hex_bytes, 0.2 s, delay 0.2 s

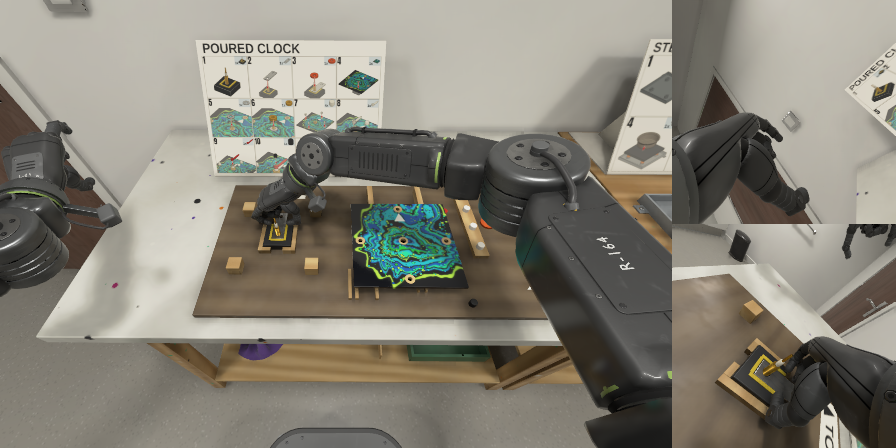R -118 469 388, 0 100 0, -100 0 1, 18, tips 14 18 91, 14 61 92, 5 37 62, -8 33 56, -18 33 50. L -405 283 375, -28 57 77, 20 82 -54, 46, tips 12 1 101, 12 -79 103, 5 -37 62, -8 -34 55, -18 -33 51. Base. Head 0 50. Camera 498, 0 77 64, 100 0 0

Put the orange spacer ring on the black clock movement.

7FF8006E5800800800C7A8008008008008008008008008008008008008008008008008008008008008006EE800800800800800800800800800800800800800800800800800800800800
